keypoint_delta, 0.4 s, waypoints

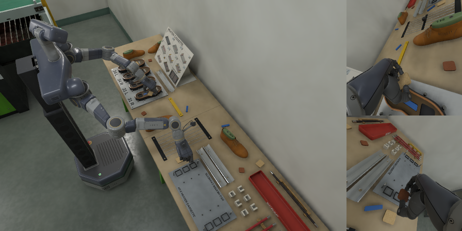R 50 1182 610, 1 100 -2, 46 -2 -89, 16, tips 17 24 107, 17 67 108, 6 43 69, -10 41 61, -22 40 55. L -193 1208 1140, 1 100 -1, -94 1 33, 19, tips 17 -22 107, 17 -69 107, 6 -44 69, -10 -41 61, -22 -40 55. Base. Camera 2129, -2 79 61, 100 2 0

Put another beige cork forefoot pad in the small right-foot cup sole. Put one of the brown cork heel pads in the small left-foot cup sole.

R500500500503501495499501503t500501499i500498499m500500500r500500500l500500500 L512505539498499483493500519t500499499i500503499m500500500r500500500l500500500 B500500500
